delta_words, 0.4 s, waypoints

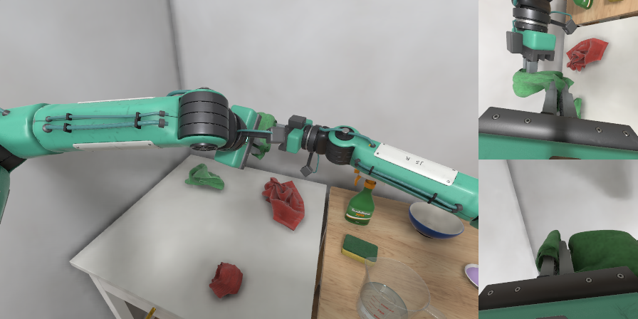R 64 253 572, -85 0 53, -53 5 -85, 4. L 40 252 453, 44 59 68, -33 81 -49, 5. Base. Head 12 32. Camera 1402, 0 53 85, 100 0 0

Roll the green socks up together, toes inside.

R near 1 tipnear 13 tipleft 9 open 1 L left 2 away 4 cw 1 close 1 B500500500
